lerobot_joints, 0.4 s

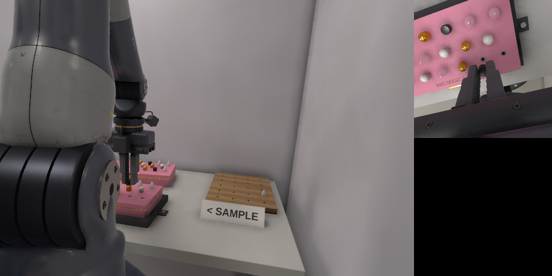R joints -37 15 116 0 48 14, 303 182 954, 1 0 -100, 40 -92 0, 11. Torso joints 507. Base. Camera -51 -260 1174, 83 52 -19, 54 -84 6
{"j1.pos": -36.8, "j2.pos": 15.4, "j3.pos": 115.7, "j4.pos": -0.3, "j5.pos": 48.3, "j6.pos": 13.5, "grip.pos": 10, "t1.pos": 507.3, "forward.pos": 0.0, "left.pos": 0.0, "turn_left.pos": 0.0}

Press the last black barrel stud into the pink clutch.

{"j1.pos": -36.7, "j2.pos": 16.1, "j3.pos": 116.0, "j4.pos": -0.1, "j5.pos": 47.3, "j6.pos": 13.3, "grip.pos": 0, "t1.pos": 507.3, "forward.pos": 0.2, "left.pos": 0.0, "turn_left.pos": 0.0}
